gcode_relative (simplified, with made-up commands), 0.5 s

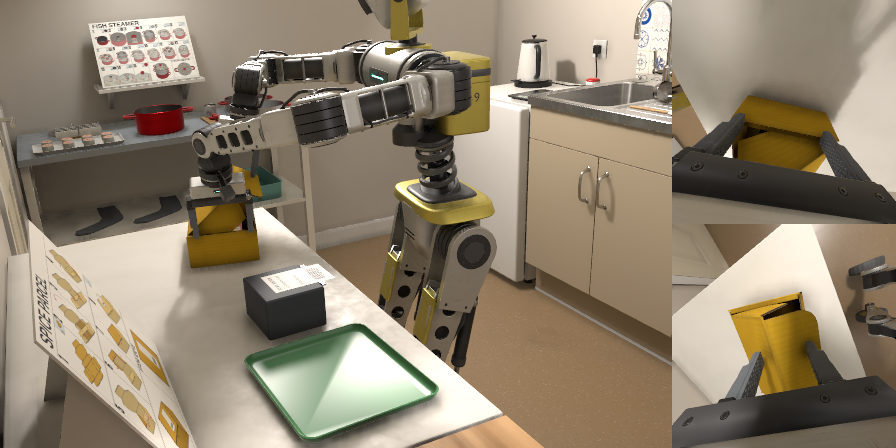R 424 -119 1014, 21 -2 -98, -97 12 -21, 59. L 489 44 934, -2 -22 -98, 99 -11 0, 104. Base. Camera 612 1445 1434, -24 -91 -34, -96 28 -6

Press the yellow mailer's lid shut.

T1 G91 G1 X22.9 Y-2.5 Z-32.1 A-0.4 B-0.2 C0.2 S58.4
